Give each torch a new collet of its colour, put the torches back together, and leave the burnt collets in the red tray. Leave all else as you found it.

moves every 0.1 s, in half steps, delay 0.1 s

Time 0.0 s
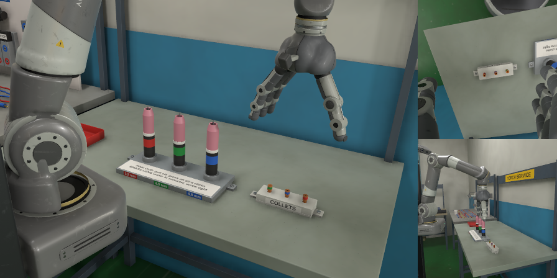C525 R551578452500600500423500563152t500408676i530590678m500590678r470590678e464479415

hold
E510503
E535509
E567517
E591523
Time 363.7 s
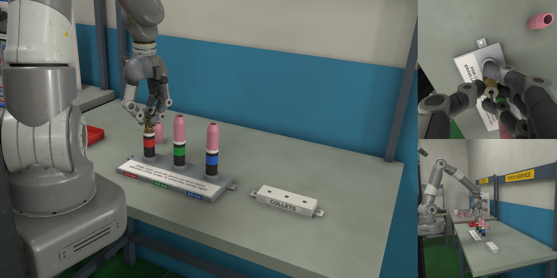C525 R462605515500600500582500558015t500485675i530503673m500524679r470503673e437481437

R501502504498602501500i500501500r500501501e480504511
R502502503498602501500t500515493
R502502503500602500500
R504502502500602500500
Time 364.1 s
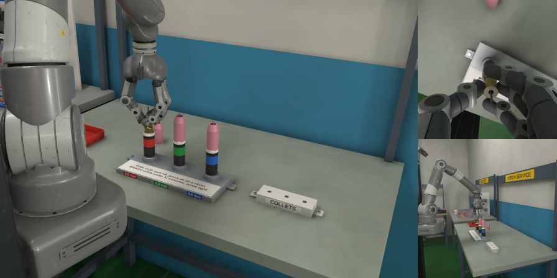C525 R462605517500600500597500474015t500485675i530504674m500524679r470504674e433482439

R504502502500602500500
R504502502500604500500
R504502499498606501500
R504502499498606501500e472508512
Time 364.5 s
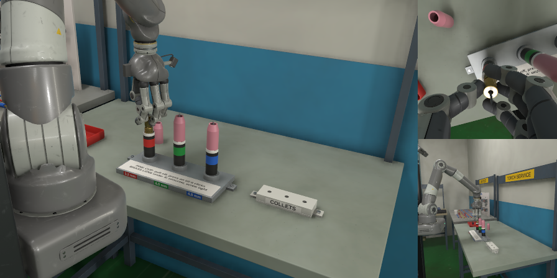C525 R462605517500600500549500413015t500485675i530504674m500523679r470504674e429483441

R504502499500608500500
R503502498499608498500
R503502498500576500500
R502502499500532500500
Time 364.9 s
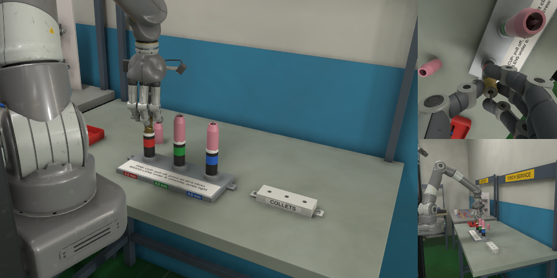C525 R463605517500600500478500402015t500485675i530504674m500523679r470504674e423485443

hold
hold
R499500496t500511496m500483495r500499500
Rt500503499m500496499r500499500
R498502494500498500500t500499500i500501500m500501500r500501500
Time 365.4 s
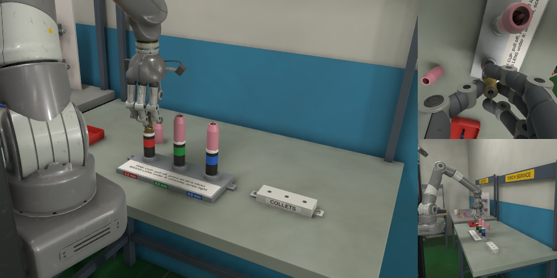C525 R463605517500600500475500403016t500484675i530504674m500523679r470504674e423485443

R498502491500494500500t500498500i500503500m500503500r500503500
R498502491500484500500t500498499i500504500m500504499r500505500
R498502494500468500500t500496499i500509501m500505500r500509501
R498502497500436500500t500494500i500514503m500503500r500514503
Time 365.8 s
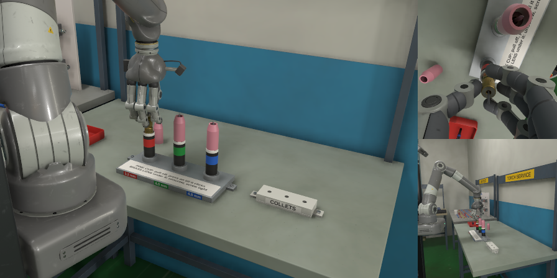C525 R463605516500600500484500401024t500479676i530507674m500526679r470507674e424484442

R499500498500408500500t500494500i500513503m500498499r500514503
R502498499500396500500t500495500i500510503m500496499r500510503
R502500499500394500500t500499500i500506502r500506501
R500500500500396500500r500503501
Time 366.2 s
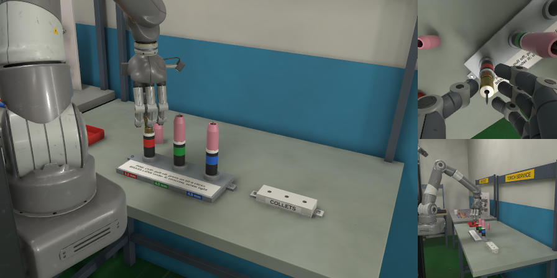C525 R463606516500600500550500414030t500473676i530521677m500526678r470521677e430482440

R500500500500396500500
R500500500498396501500
R500500500500398503500r500501500
R500498500501398502500
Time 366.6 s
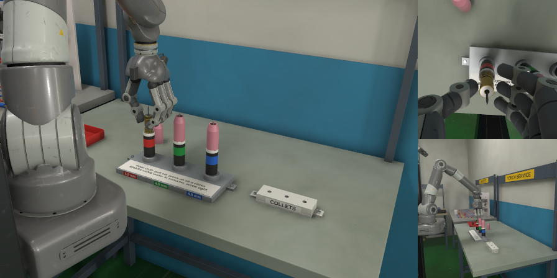C525 R463606516500600499597500476028t500474676i530523678m500525678r470523678e434482439

R500498500500398500500i500501500
R500500500500400500500
R500502500500400500500
R502500499500400500500
